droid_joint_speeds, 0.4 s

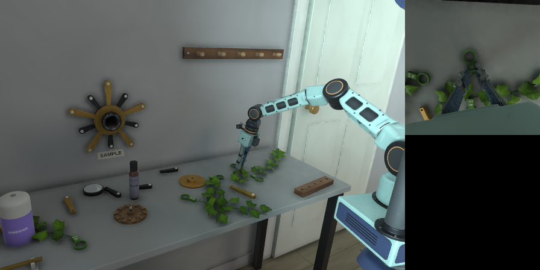R joints 2 68 44 65 -48 52 -171, 678 244 28, 17 12 -98, 57 -82 0, 17. Torso joints 393. Base. Camera -587 801 635, 91 -26 -32, -25 -97 5

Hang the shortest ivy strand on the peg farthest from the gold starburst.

[0.10, -0.23, 0.05, 0.20, 0.05, 0.01, 0.05, 0.91, 0.000, 0.000, 0.000, 0.000]
